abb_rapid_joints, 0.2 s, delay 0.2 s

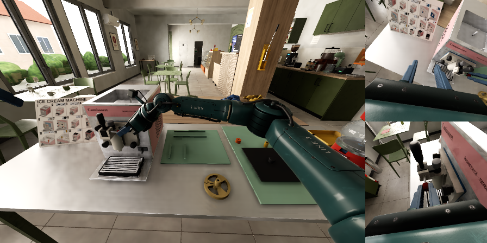R joints 93 17 -89 81 -71 39 -20, 539 128 265, 19 80 -57, 97 -23 0, 14. L joints 147 68 -119 100 -86 76 30, 510 380 412, 64 0 -77, 0 -100 0, 43. Torso joints 377. Base. Camera 118 -19 530, 85 -18 -50, -20 -98 0
T_ROB_R: MoveAbsJ [93.3,16.9,-89.1,81.2,-70.9,38.7,-19.7], vmax, fine, tool0;
T_ROB_R: g_MoveTo 13.6;
T_ROB_L: MoveAbsJ [147.4,67.7,-119.5,100.1,-85.7,76.0,29.8], vmax, fine, tool0;
T_ROB_L: g_MoveTo 42.9;
Set_torso [377.0];
Set_base [0.0,0.0,0.0];

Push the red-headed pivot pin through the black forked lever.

T_ROB_R: MoveAbsJ [93.3,14.9,-89.1,79.1,-70.9,38.7,-19.8], vmax, fine, tool0;
T_ROB_R: g_MoveTo 0.0;
Set_base [0.0,0.1,0.0];
